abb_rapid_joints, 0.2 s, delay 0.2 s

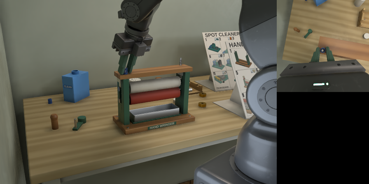R joints -19 20 109 -18 28 -147, 515 55 1029, 42 -1 -91, -1 -100 1, 21. Torso joints 482. Base. Camera -160 549 1230, 74 -60 -32, -63 -78 0
MoveAbsJ [-18.7,20.1,109.3,-17.6,28.2,-146.9], vmax, fine, tool0;
g_MoveTo 21.0;
Set_torso [482.3];
Set_base [0.0,0.0,0.0];

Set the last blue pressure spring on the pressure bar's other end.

MoveAbsJ [-19.1,19.0,108.2,-16.8,30.4,-147.6], vmax, fine, tool0;
g_MoveTo 42.2;
